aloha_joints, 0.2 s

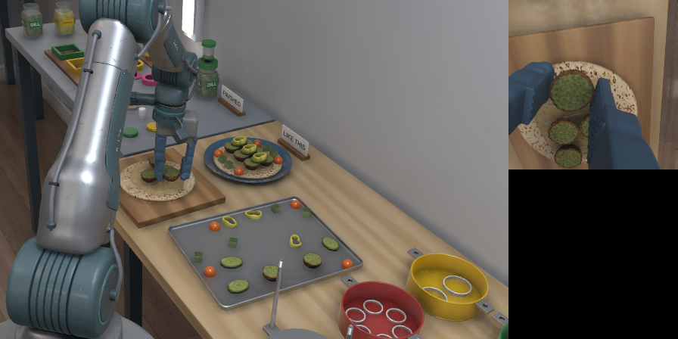R joints -29 32 100 5 50 -23, 501 284 86, -7 5 -100, -75 66 8, 37. Torso joints 167. Base. Camera -392 -594 868, 70 50 -52, 62 -78 9
[-0.510, 0.560, 1.739, 0.095, 0.875, -0.406, 0.41, 0.167, 0.000, 0.000, 0.000]

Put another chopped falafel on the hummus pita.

[-0.553, 0.591, 1.710, 0.106, 0.868, -0.388, 0.36, 0.167, 0.000, 0.000, 0.000]
